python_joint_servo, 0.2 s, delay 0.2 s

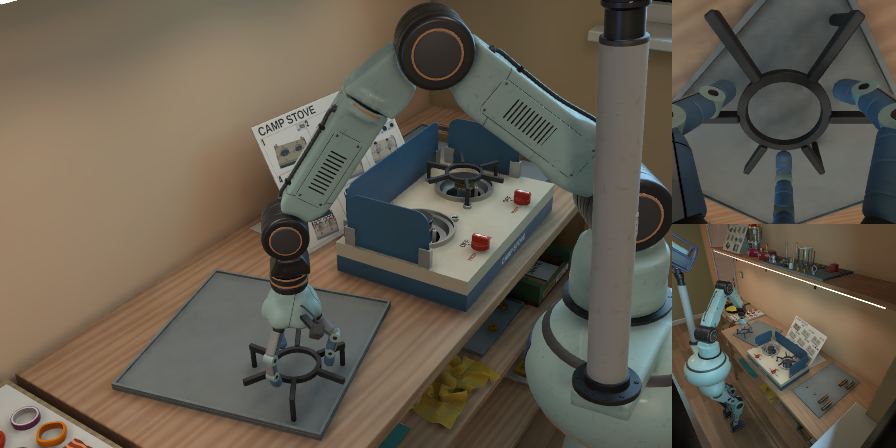R joints -35 39 104 -5 33 6, 401 290 882, 0 0 -100, 83 55 0, 94, tips 0 -55 147, 48 28 147, -47 27 147. Torso joints 309. Base. Camera -254 1073 1714, 51 -71 -49, -83 -56 -4
arm.servo_j([-0.610, 0.685, 1.807, -0.094, 0.578, 0.103])
arm.gripper.move(0.094)
arm.move_thumb(0.000, -0.055, 0.147)
arm.move_index(0.048, 0.028, 0.147)
arm.move_middle(-0.047, 0.027, 0.147)
torso.move(0.309)
base.move(0.000, 0.000, 0.000)

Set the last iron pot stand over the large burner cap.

arm.servo_j([-0.610, 0.694, 1.806, -0.096, 0.567, 0.104])
arm.gripper.move(0.082)
arm.move_thumb(0.000, -0.047, 0.147)
arm.move_index(0.043, 0.025, 0.147)
arm.move_middle(-0.044, 0.026, 0.147)
